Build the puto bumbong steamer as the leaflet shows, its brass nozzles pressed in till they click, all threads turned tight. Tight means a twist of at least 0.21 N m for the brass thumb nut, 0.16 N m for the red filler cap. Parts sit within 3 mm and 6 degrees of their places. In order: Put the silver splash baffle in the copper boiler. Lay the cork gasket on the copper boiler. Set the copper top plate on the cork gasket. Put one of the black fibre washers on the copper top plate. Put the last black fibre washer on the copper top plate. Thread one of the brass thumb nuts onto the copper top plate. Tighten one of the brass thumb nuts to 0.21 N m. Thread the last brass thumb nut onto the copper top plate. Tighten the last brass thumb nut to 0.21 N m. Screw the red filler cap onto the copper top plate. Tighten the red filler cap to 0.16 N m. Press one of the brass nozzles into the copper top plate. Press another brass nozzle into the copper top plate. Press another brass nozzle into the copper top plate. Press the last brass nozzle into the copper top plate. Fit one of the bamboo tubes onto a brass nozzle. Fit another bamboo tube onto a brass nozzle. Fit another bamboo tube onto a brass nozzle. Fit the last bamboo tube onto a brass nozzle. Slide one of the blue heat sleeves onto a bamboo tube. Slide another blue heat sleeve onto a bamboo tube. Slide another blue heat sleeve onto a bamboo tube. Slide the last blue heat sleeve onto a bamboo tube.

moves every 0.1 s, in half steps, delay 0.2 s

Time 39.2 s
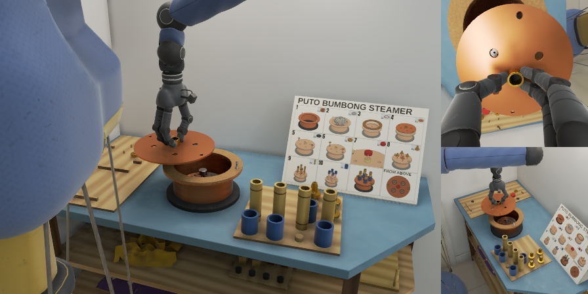C523 R466624559499600500437500422021t500477676i515520678m485520678e559488532

R549514492501472499500e532504467
R524510495500486500500e518506481
R507500498500494500500
R498496496
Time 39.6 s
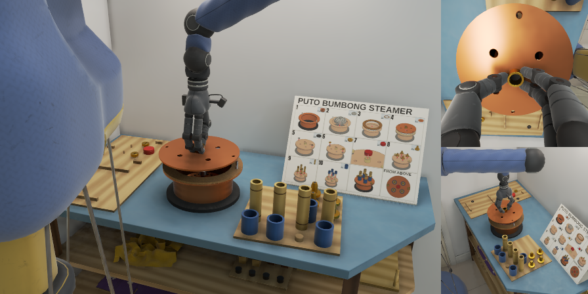C523 R485628556500600500467500406021t500477676i515520678m485520678e570487521

hold
hold
R500494497497502500500
hold
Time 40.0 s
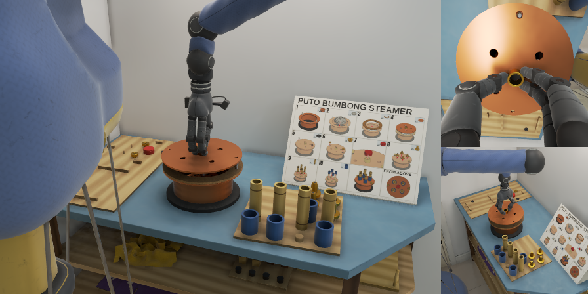C523 R487630556500600500472500404021t500477676i515520678m485520678e571487520

R500496497
R499496499
R499496499
R497496497
